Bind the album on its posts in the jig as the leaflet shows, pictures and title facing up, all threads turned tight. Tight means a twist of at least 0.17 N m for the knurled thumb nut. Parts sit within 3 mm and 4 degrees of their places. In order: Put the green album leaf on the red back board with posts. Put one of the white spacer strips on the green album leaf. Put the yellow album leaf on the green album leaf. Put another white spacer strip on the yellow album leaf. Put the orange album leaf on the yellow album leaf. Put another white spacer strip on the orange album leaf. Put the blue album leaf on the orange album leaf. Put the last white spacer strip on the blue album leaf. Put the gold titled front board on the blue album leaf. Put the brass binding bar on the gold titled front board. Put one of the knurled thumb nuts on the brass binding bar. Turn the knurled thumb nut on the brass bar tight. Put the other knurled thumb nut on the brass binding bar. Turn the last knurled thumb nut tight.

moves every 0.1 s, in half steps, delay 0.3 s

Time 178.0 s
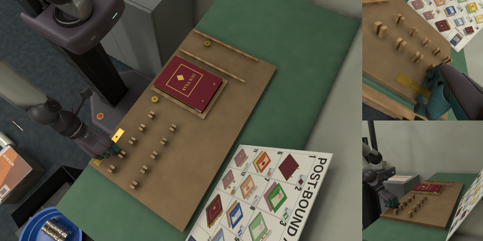C570 R436672288500600500584500446010t518528606i518561608m506544574r490540566l478539560e366553336

Rm500500497r500500497
Rm500500497r500500497l500500498
hold
Rm500500497r500501498l500501498
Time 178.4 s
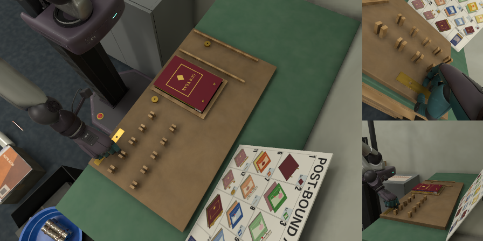C570 R435672288500600500584500446009t518530606i518563607m506544570r490540562l479539556e366553336

hold
R501492503
R501480503m500501499r499501499l500501499
R504458502
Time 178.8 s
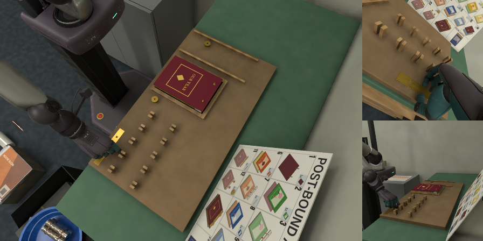C570 R435672288500600500584500446009t518530607i518563608m506544566r490541559l479540553e366553336

R511440506
R530436516
R552446530
R582462546
